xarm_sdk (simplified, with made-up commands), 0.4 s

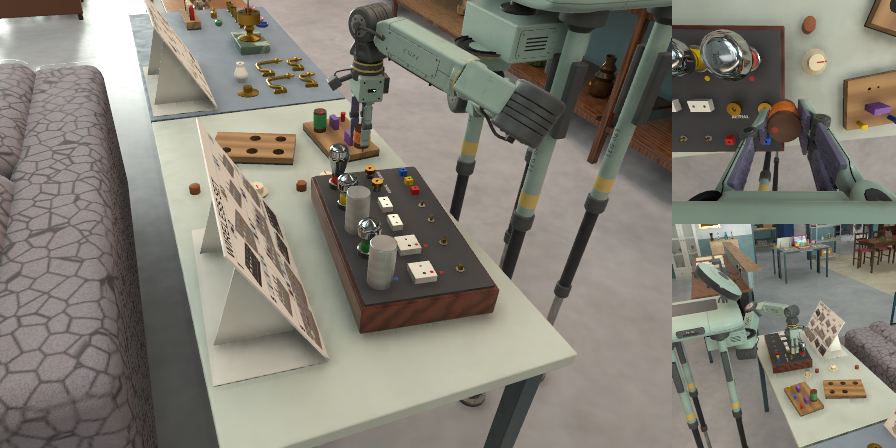R 514 12 167, 0 -1 -100, -11 -99 1, 34. Base. Camera 960 1015 727, -29 -75 -60, -94 34 3
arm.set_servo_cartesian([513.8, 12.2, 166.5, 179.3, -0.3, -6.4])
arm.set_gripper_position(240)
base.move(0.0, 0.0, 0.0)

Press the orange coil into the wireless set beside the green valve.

arm.set_servo_cartesian([523.1, 138.5, 166.5, 179.8, -0.3, -9.3])
arm.set_gripper_position(164)
base.move(0.0, 0.2, 0.0)
